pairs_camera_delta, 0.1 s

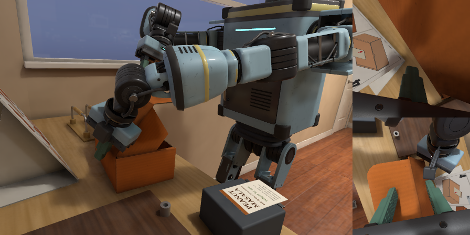R -69 -79 584, -19 96 -20, -77 -27 -57, 50. L -185 89 538, -48 73 49, 78 61 -14, 0. Base. Camera 346, 7 -95 -29

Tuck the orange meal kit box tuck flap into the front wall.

R: position x=+10 y=+24 z=+14 rotation rx=-0.1 ry=+0.0 rz=+0.0 | L: position x=+2 y=+0 z=+0 | base forward=+0 left=+0 turn_left=+0.0
